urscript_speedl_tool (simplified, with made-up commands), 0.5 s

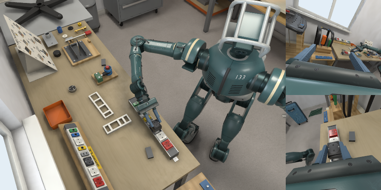R 44 1038 635, 45 54 -71, -85 0 -53, 38. L 631 857 349, -98 7 -20, -21 -15 97, 110. Base. Camera 1893, -2 78 62, 100 2 0

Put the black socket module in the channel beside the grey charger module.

right: speedl(in_tool([-0.040, 0.000, 0.027, 0.00, -0.01, 0.00]), a=5)
right: rq_move(181)
left: speedl(in_tool([0.000, 0.000, 0.000, 0.00, 0.00, 0.00]), a=5)
left: rq_move(0)
set_base([0.000, 0.000, 0.000])
